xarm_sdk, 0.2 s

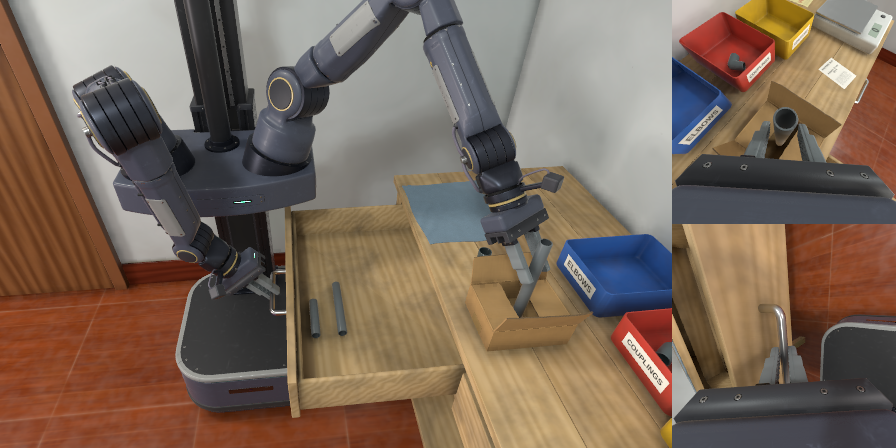R 295 112 678, -1 65 -76, 1 -76 -65, 12. L 501 587 902, 55 32 -77, 50 -86 0, 39. Camera 991 191 1427, -78 8 -62, 10 99 0
right.set_servo_cartesian([294.6, 112.4, 678.2, -139.6, 0.2, 0.7])
right.set_gripper_position(91)
left.set_servo_cartesian([500.6, 587.5, 902.2, 179.9, -39.8, 30.4])
left.set_gripper_position(302)

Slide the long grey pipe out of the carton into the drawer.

right.set_servo_cartesian([296.7, 110.0, 677.6, -139.9, 0.1, 0.4])
right.set_gripper_position(1)
left.set_servo_cartesian([500.7, 587.4, 902.2, 179.8, -39.8, 30.4])
left.set_gripper_position(48)
